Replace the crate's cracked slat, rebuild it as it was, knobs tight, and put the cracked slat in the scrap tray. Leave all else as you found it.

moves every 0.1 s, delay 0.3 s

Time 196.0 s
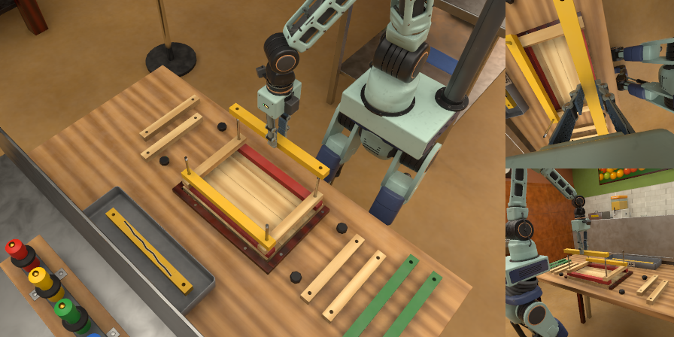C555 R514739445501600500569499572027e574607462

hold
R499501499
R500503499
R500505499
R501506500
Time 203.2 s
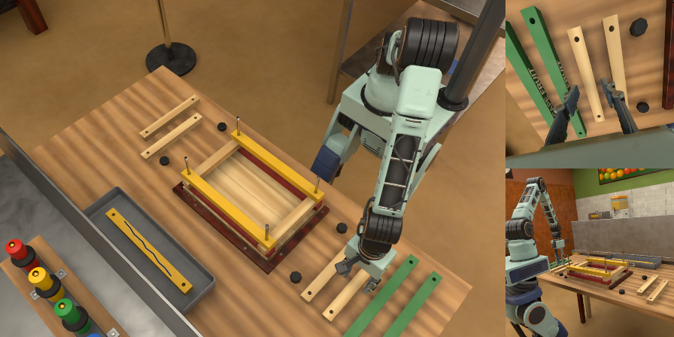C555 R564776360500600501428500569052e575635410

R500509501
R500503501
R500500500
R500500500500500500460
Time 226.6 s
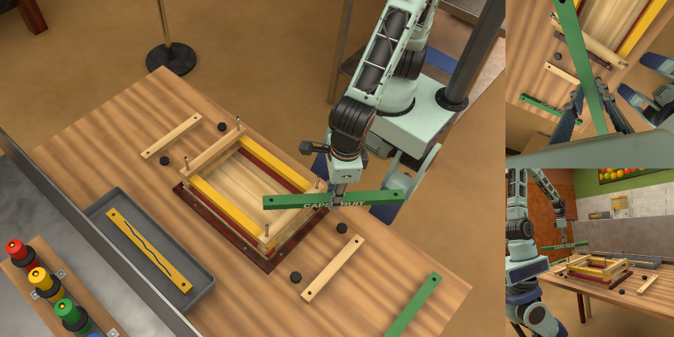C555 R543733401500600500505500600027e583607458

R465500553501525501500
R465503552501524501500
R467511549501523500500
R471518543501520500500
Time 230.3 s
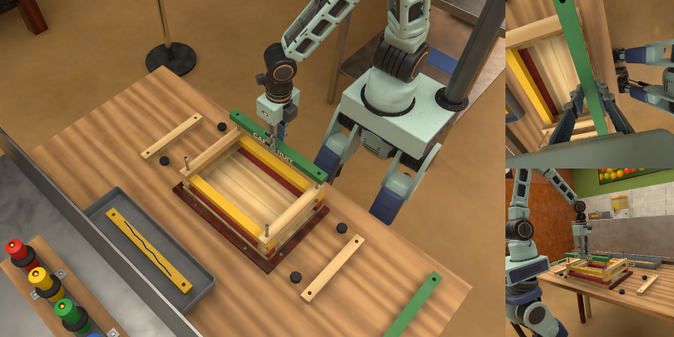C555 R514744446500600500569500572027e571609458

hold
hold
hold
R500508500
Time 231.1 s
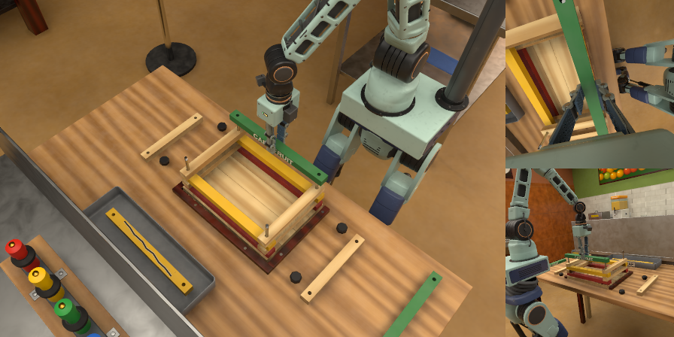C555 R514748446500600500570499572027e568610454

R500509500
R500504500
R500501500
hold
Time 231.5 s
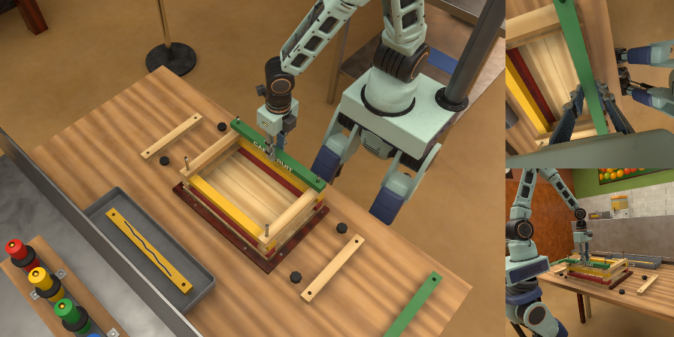C555 R514755446500600501569499572027e563613451

hold
R500500500500500500525
hold
hold
hold
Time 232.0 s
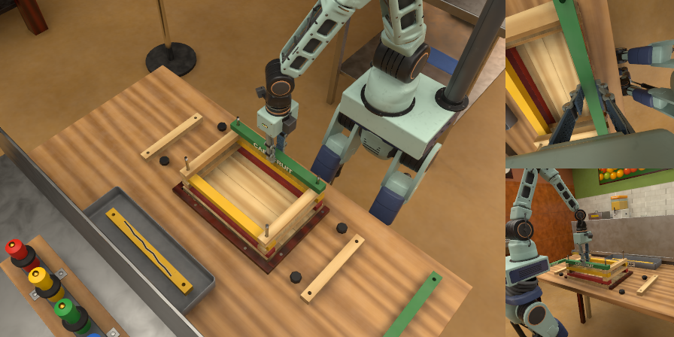C555 R514756446500600501569499572027e563613450

hold
hold
R500494500
R500482500
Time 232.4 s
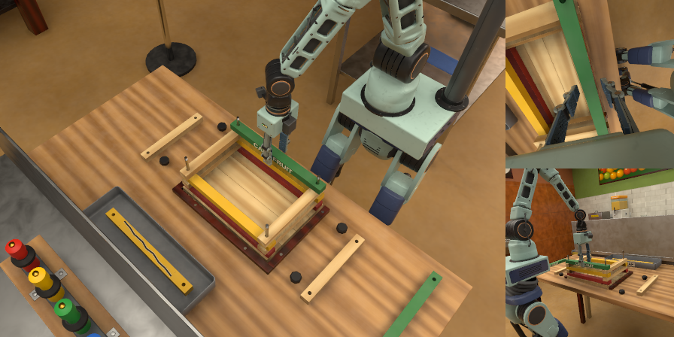C555 R514756446500600501569499572052e563613450

R504470495500498500500
R510462486500494500500
R519465473500489500500
R528475461500483500500
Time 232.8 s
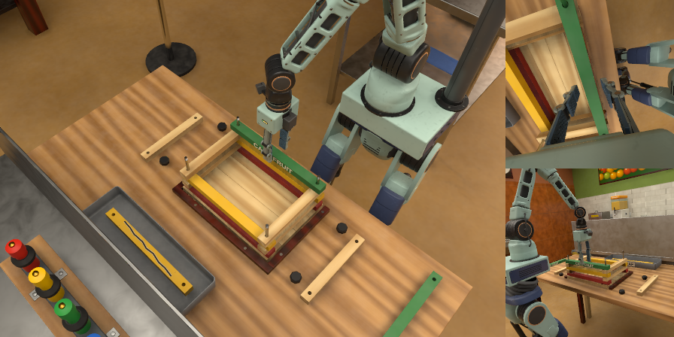C555 R515749445500600500569500573052e569610454

R533487453501480500500
R536495448501479499500
R536501448500479499500
R536504448499478499500
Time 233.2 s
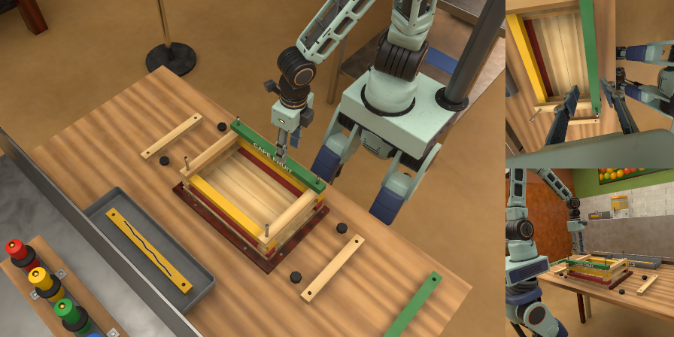C555 R525738430499600501550500586052e580606462

R536507449499479499500
R536509449499479499500
R536511449499479499500
R535513449499479500500
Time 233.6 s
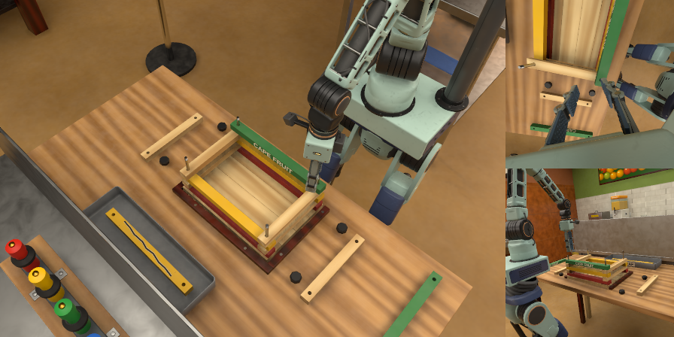C555 R540739408499600501521499598052e582608455

R535515450499479500500
R535516450499479499500
R534517450499480499500
R534519451499480500500
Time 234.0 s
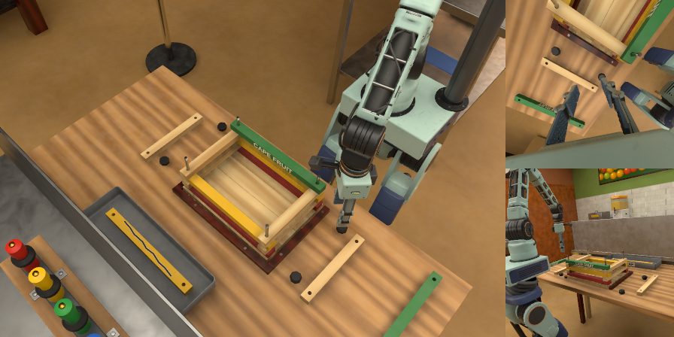C555 R555744386499600501490499599052e583612441

R534521451499480500500
R533522452499480499500
R531525453499480499500
R531528454499481500500
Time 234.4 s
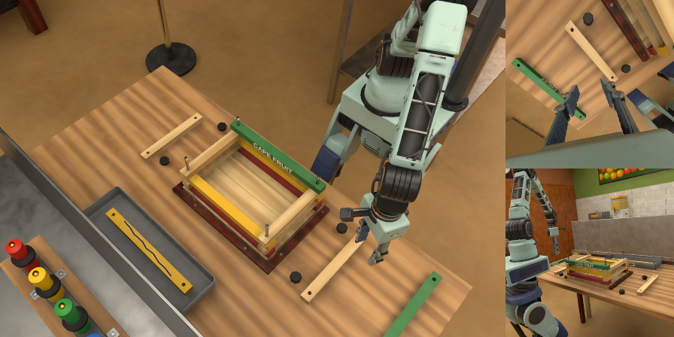C555 R570752364499600501460498592052e585620425

R530531457499483500500
R526535462499485500500
R518533472499488500500
R509528484499493500500
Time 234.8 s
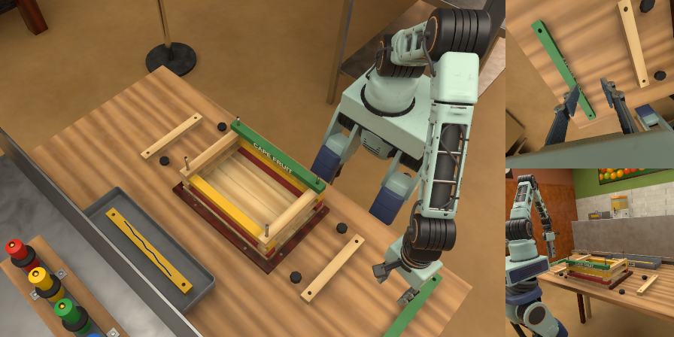C555 R584764345499600502436498577052e588634408

R503518493
R500508498
hold
hold
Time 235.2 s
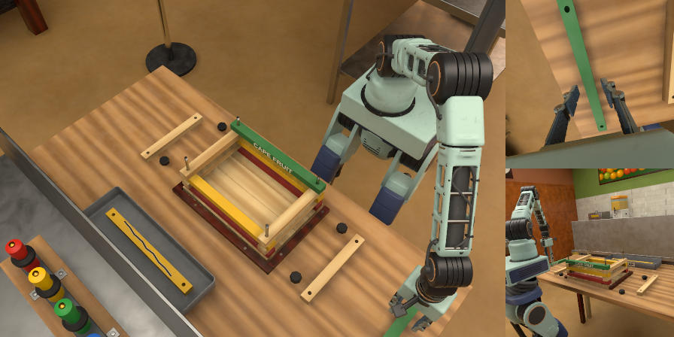C555 R589776337499600502427498569052e590645400

hold
hold
R499508500
R498516499
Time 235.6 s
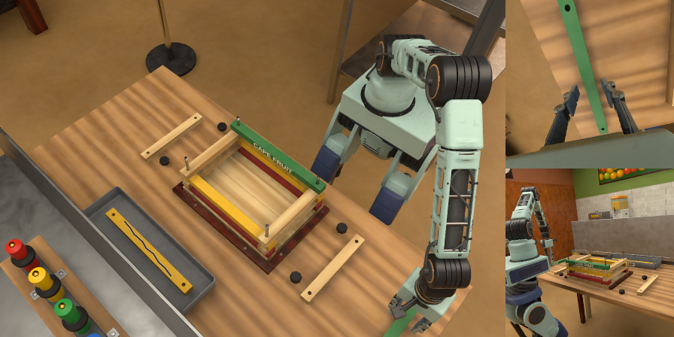C555 R589776336499600501428499569052e590645400

R498519499
R499516499
R500510500
hold
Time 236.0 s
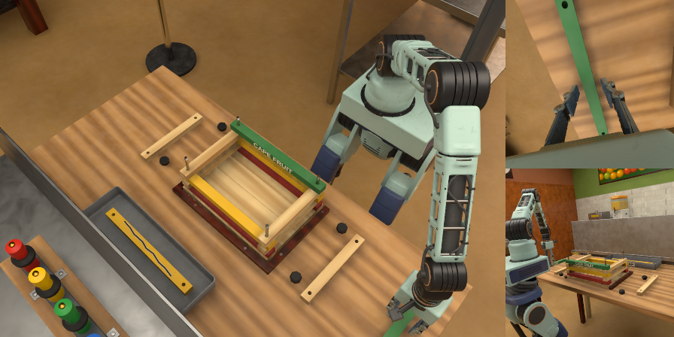C555 R589781336499600501428499569052e589648398

hold
R500500500500500500460
R500500500500500500460
R500500500500500500460
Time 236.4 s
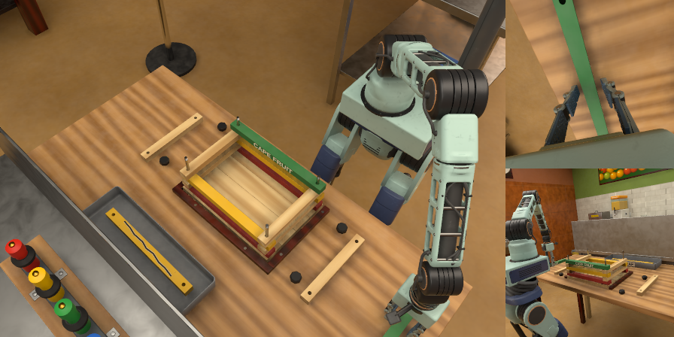C555 R589784336499600501428499569052e589650397

R500500501500500500460
hold
R500500500
hold
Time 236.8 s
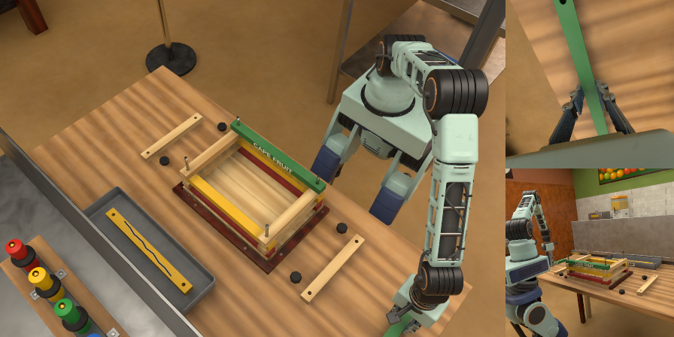C555 R589784336499600501428499569028e589650397

hold
R500488500
R499474501
R493459505500503499500
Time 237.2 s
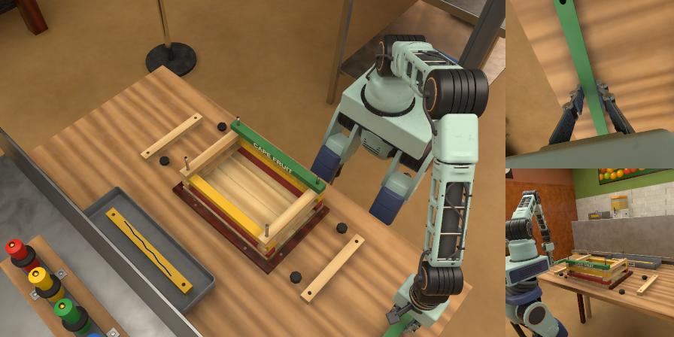C555 R589784336499600501428499569027e589650397

R485452510500506499500
R473451518500511500500
R464457524501515500500
R459465528501517500500
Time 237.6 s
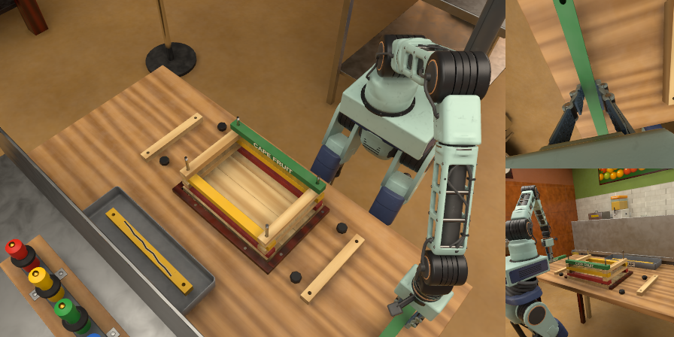C555 R586769338500600500431500572027e588639404

R455470530501518500500
R453473532501519500500
R452476531500520500500
R451478532500520500500
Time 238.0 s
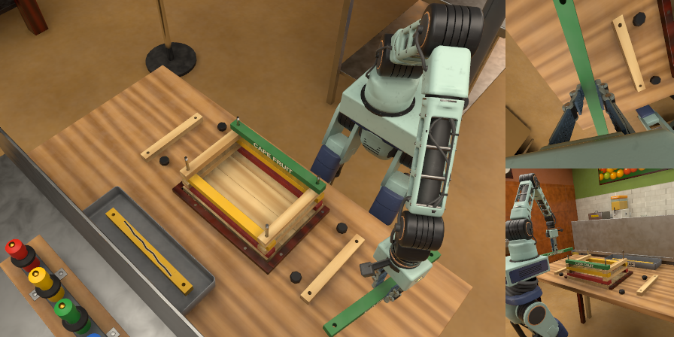C555 R569752350500600500450500587027e582626417

R452480532501520500500
R451482532501520501500
R450484533501520501500
R449485534500521500500
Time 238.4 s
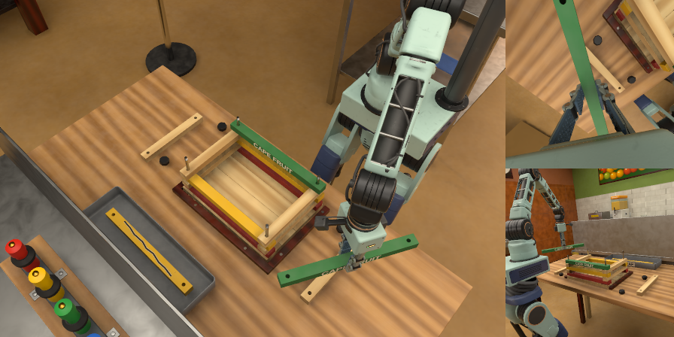C555 R548742364500600500479500598027e577619428

R449487533500521500500
R450489533501521500500
R449490534501521501500
R448492534500521501500
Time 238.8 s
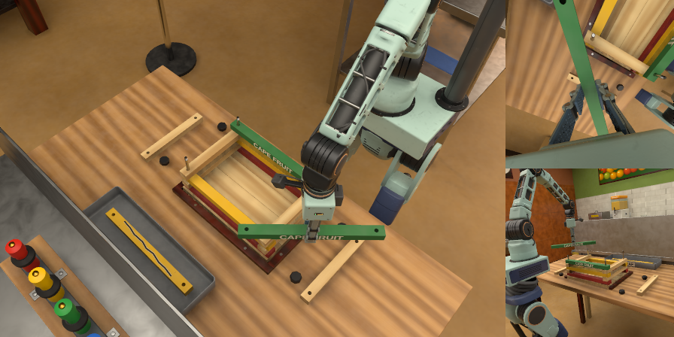C555 R526736378500600500510500600027e572616435

R449495534500521500500
R449498534500521500500
R450501533500520501500
R452507531501519501500
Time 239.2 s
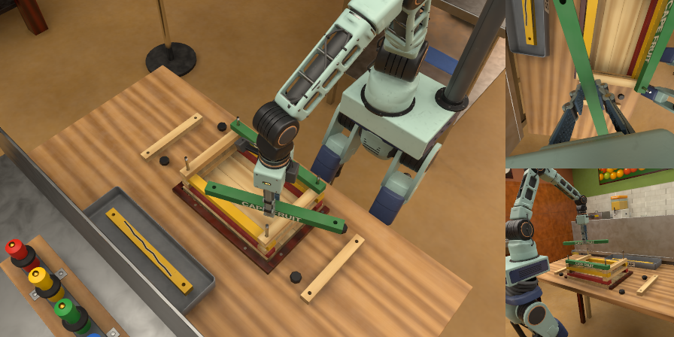C555 R504733393501600500541500591027e565617437

R457513528501517501500
R471518519500512501500
R486516509500506501500
R496509502500502501500
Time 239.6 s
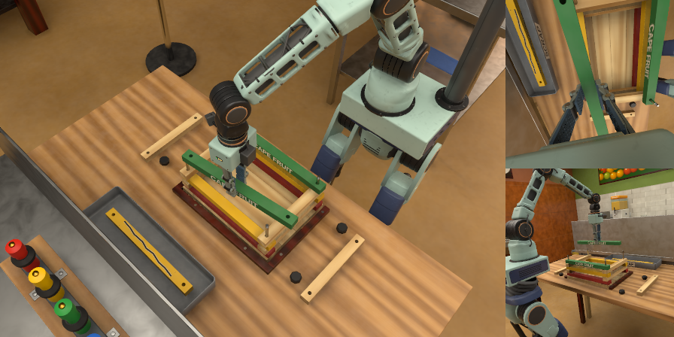C555 R483736407501600501565499576027e554623436

R499503500
R500500500
hold
hold
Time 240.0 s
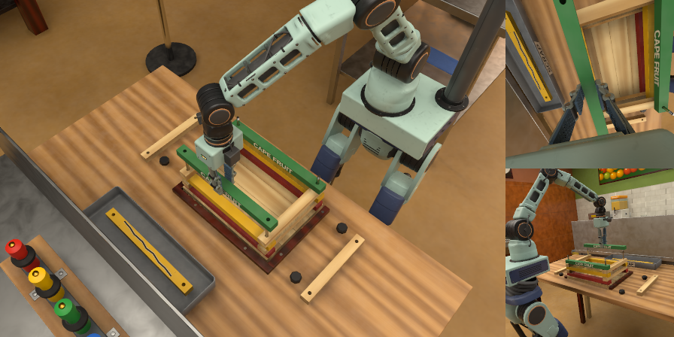C555 R480740409500600501569500572027e551625435

R500501500
R500503501
R499505501
R499505501
R500505500
R500505500
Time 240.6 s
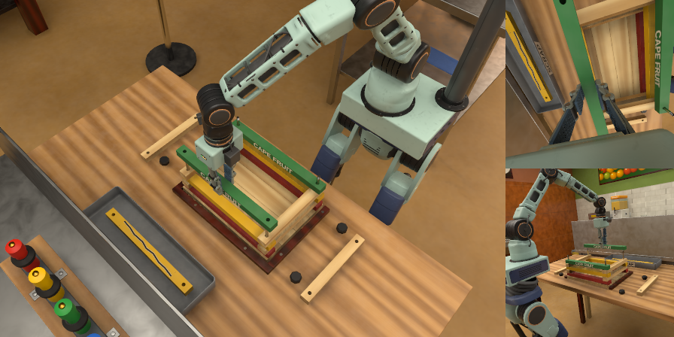C555 R479741409500600500569500572027e550626435

R500506500
R500506500
R500506500
R500505500
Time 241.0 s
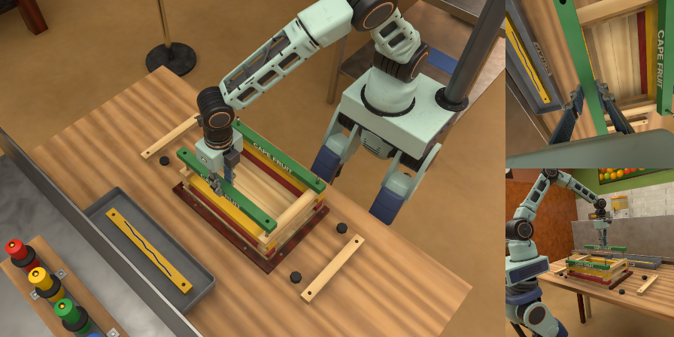C555 R479743409500600501569500572027e550626434

R500503500
hold
hold
R500500501
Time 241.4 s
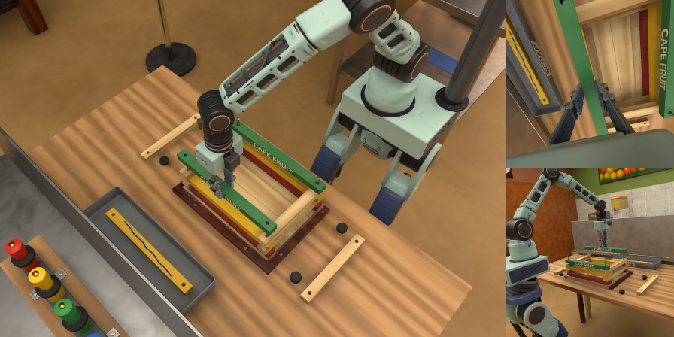C555 R479745410500600500569500572027e549627433

R500498501
R500497501
hold
R500502500
R500505500
hold
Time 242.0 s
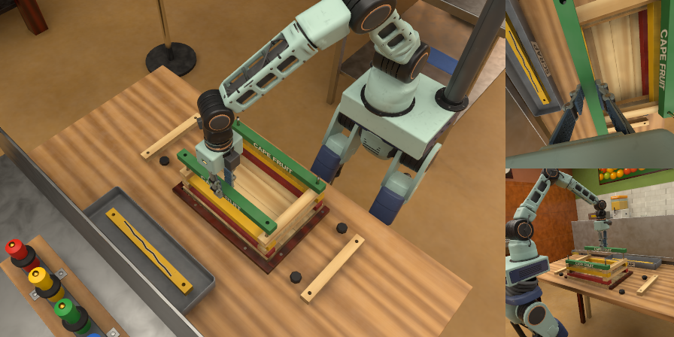C555 R479745410500600500569500572027e549627434

hold
hold
R500508500
R500516500
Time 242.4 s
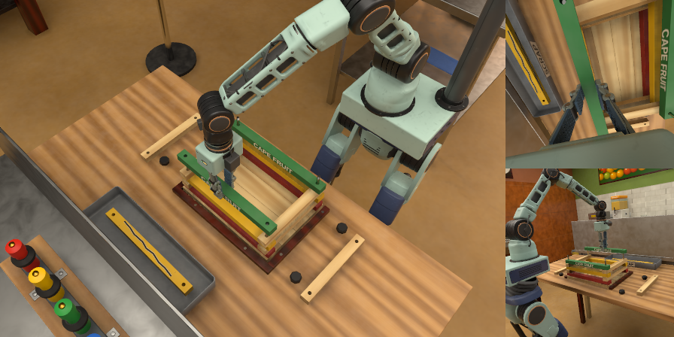C555 R479746410500600501569500572027e549627433

R500521500
R500519500
R500515499
R500509500
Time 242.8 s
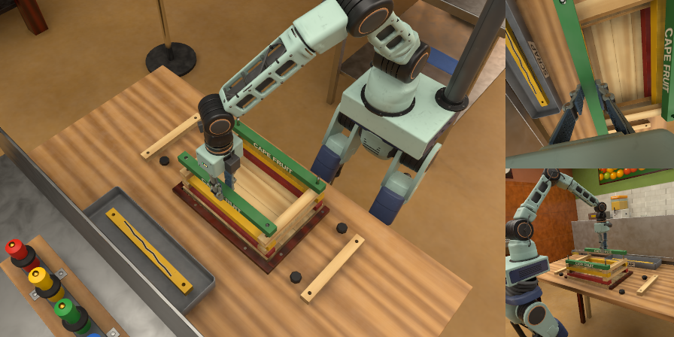C555 R479751410500600501569500572027e547629432

R500504500
hold
hold
hold
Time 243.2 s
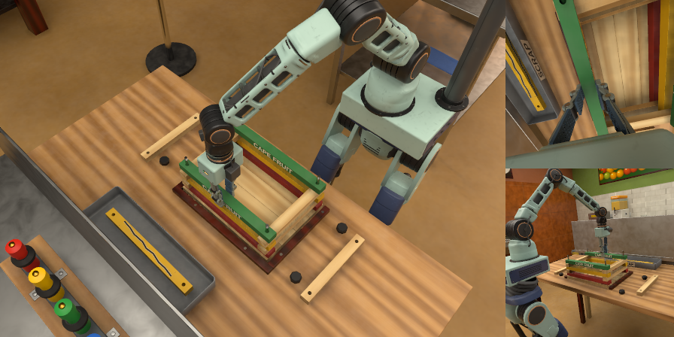C555 R479756410500600501569500572027e545631431

R500500500500500500525
hold
hold
hold
hold
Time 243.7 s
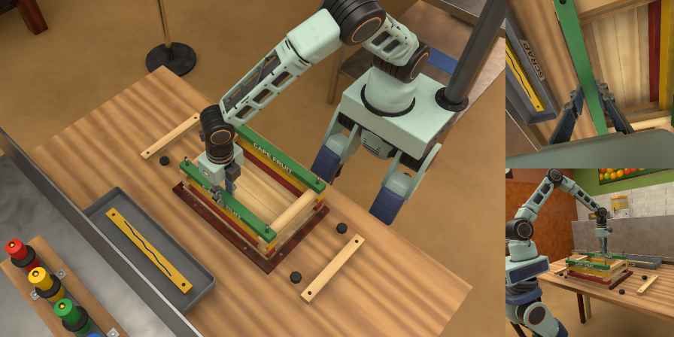C555 R479756410500600501569500572029e545631431

hold
R500494500
R500483500
R505471498500497500500
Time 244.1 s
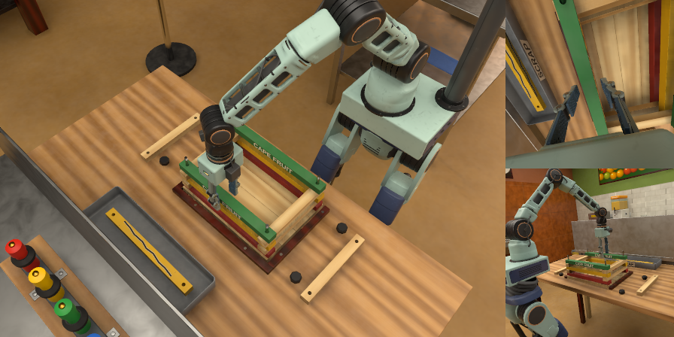C555 R479756410500600501569500572052e545631431

R514462493500491500500
R527463486500483500500
R541473480500475500500
R550485475501469499500
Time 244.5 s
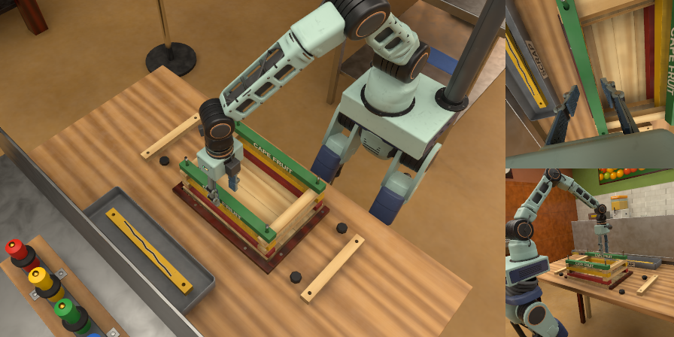C555 R481748409500600500567500575052e551626434

R553494473501467499500
R553502472500467500500
R554507472500467500500
R552512474500468499500
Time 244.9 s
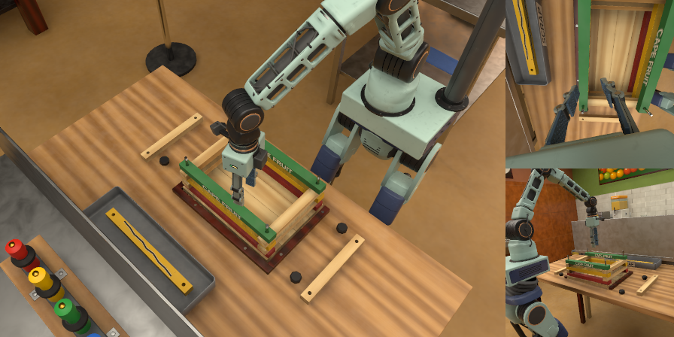C555 R499737400500600501533500594052e563618438

R551516474500468499500
R550521474500469499500
R548527475500470499500
R544533477500472500500
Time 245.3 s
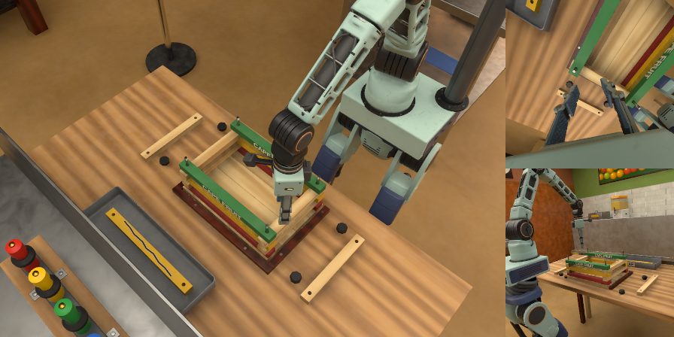C555 R522741388500600500484500599052e570616438

R539539480500475500500
R534544483500479499500
R524548487500486499500
R515544491499491500500
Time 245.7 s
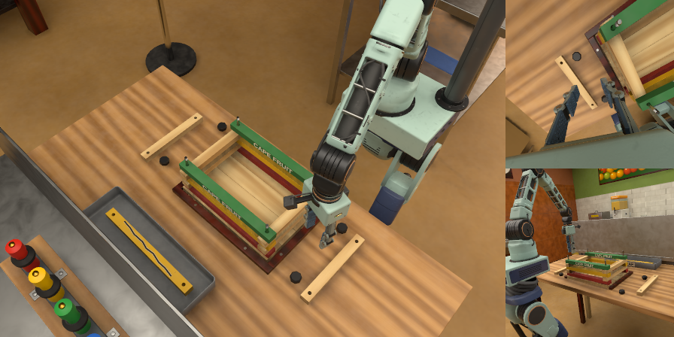C555 R542754378499600501443499582052e571620429

R507533496499495500500
R502518499
R500507500
hold
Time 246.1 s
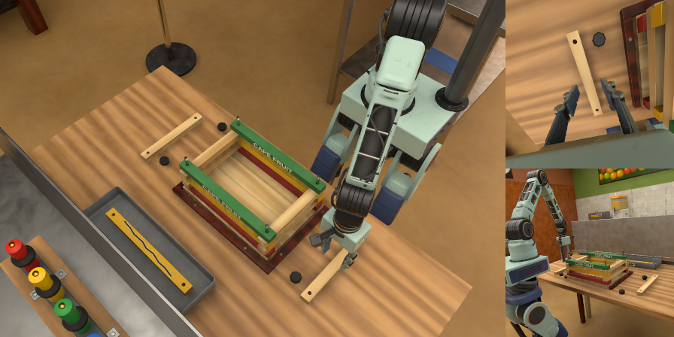C555 R551773373500600501428499569052e569630417

hold
hold
R499508500
R499516499500501500500
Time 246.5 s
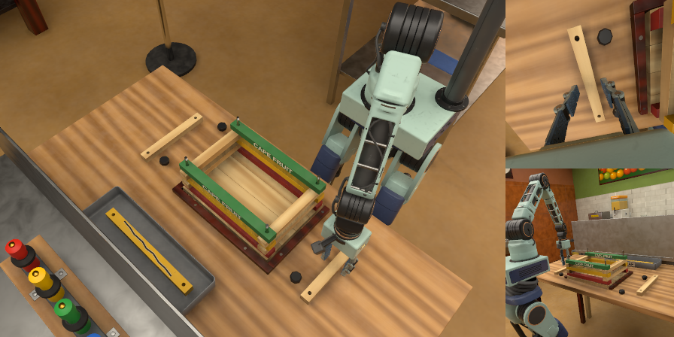C555 R552776373500600501428499569052e569631416

R500519499
R500516500
R500510501
hold
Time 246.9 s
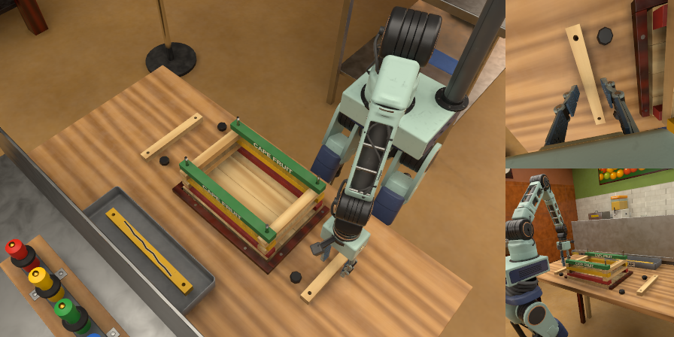C555 R551780372500600501428499569052e567634413

hold
R500499500500500500460
R500500500500500500460
R500500500500500500460
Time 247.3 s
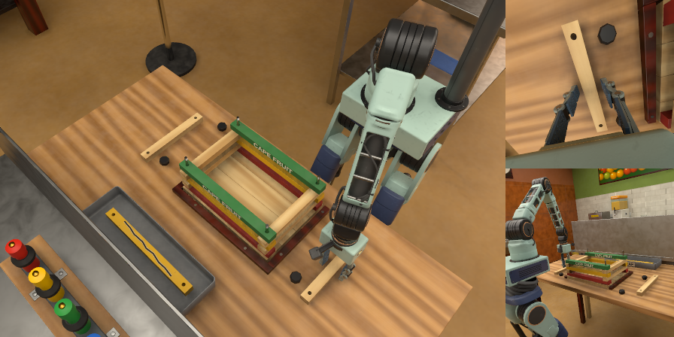C555 R551784373500600501428499570052e567636411

R500500500500500500461
hold
hold
hold
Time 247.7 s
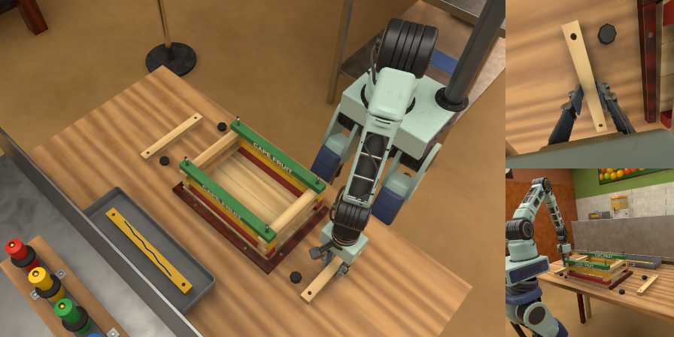C555 R551784373500600501428499570028e567636411

hold
R500489500
R500476501
R497462504
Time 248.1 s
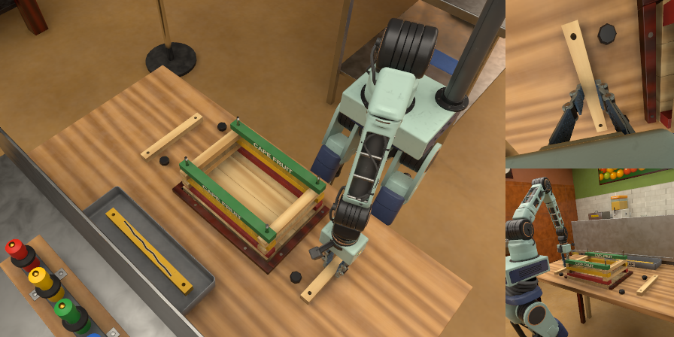C555 R551784373500600501428499570027e567636411

R492453509
R484449516
R479451523
R475455527
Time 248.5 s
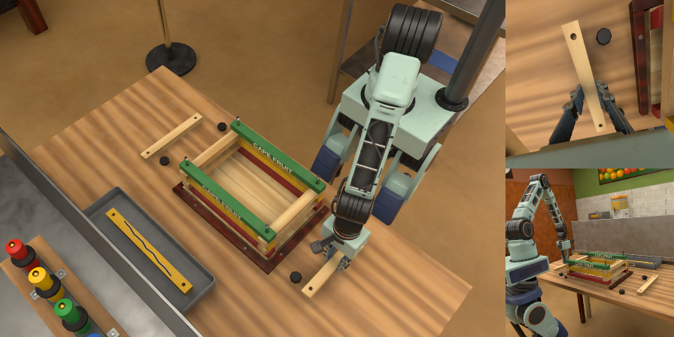C555 R550772374500600500428499570027e569626421

R472458530
R469461532
R468465534
R470476532
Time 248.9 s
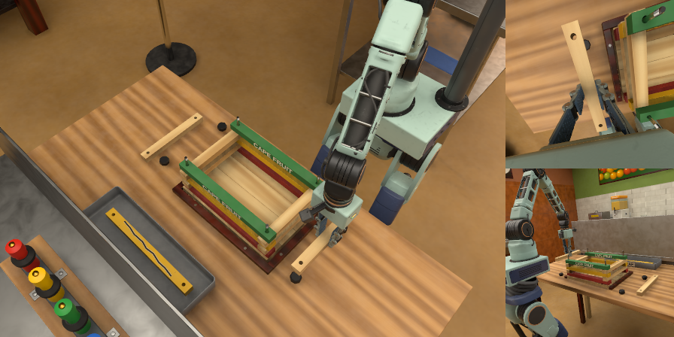C555 R541751384500600500428500570027e570615438

R473487528
R481500519
R490508510
R497508503
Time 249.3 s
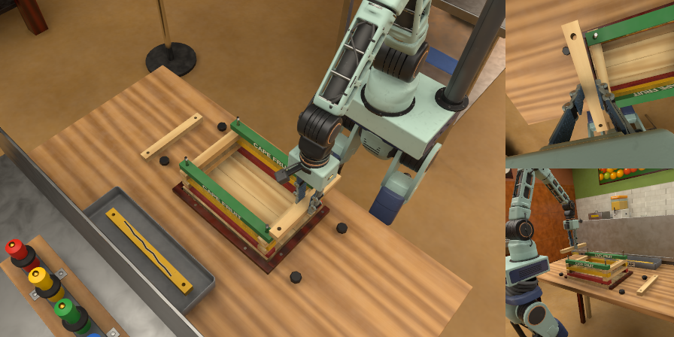C555 R528738398500600500428500570027e571611450

hold
hold
hold
hold
